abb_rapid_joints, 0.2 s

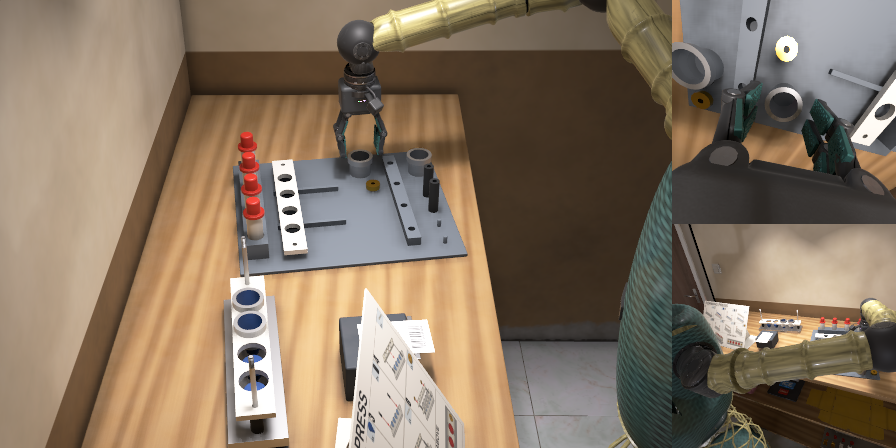R joints 117 57 53 92 -75 -76 90, 781 -446 80, -1 0 -100, 87 49 -1, 65. Torso joints 588. Base. Camera 200 1129 1088, 31 -75 -59, -93 -37 -2
MoveAbsJ [117.4,56.7,52.8,92.2,-75.4,-76.4,89.6], vmax, fine, tool0;
g_MoveTo 64.6;
Set_torso [587.7];
Set_base [0.0,0.0,0.0];

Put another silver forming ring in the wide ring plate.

MoveAbsJ [115.7,56.9,53.3,92.3,-76.4,-75.4,89.9], vmax, fine, tool0;
Set_base [0.2,0.0,0.0];
